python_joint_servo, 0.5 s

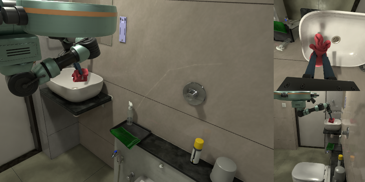R joints 15 108 -88 97 88 -88 85, 494 245 888, 34 -2 -94, 4 100 0, 18. Torso joints 397. Camera -201 -700 1293, 74 52 -42, 60 -80 7
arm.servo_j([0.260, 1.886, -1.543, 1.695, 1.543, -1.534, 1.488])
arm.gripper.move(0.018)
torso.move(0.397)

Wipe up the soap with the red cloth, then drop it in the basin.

arm.servo_j([0.082, 1.769, -1.681, 1.576, 1.420, -1.448, 1.553])
arm.gripper.move(0.009)
